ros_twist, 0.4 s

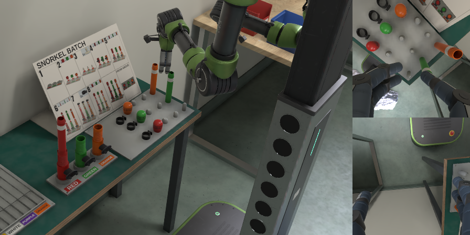R 334 -260 947, 0 0 -100, 0 100 0, 126, tips 0 -75 146, 12 74 147, -12 74 147. L 445 -18 959, -1 2 -100, 61 -79 -2, 29, tips 0 24 145, 12 -22 146, -12 -23 147. Base. Camera -468 1309 1984, 42 -67 -62, -80 -60 10

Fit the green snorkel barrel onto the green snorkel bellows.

right_twist: {linear: {x: 0.000, y: -0.001, z: 0.000}, angular: {x: 0.00, y: 0.00, z: 0.00}}
right_gripper: {position: 0.126}
right_thumb: {thumb_x: 0.000, thumb_y: 0.000, thumb_z: 0.000}
right_index: {index_x: 0.000, index_y: 0.000, index_z: 0.000}
right_middle: {middle_x: 0.000, middle_y: 0.000, middle_z: 0.000}
left_twist: {linear: {x: 0.001, y: -0.076, z: -0.046}, angular: {x: -0.03, y: -0.01, z: -0.02}}
left_gripper: {position: 0.029}
left_thumb: {thumb_x: 0.000, thumb_y: 0.000, thumb_z: 0.000}
left_index: {index_x: 0.000, index_y: 0.000, index_z: 0.000}
left_middle: {middle_x: 0.000, middle_y: 0.000, middle_z: 0.000}
cmd_vel: {linear: {x: 0.000, y: 0.000}, angular: {z: 0.000}}
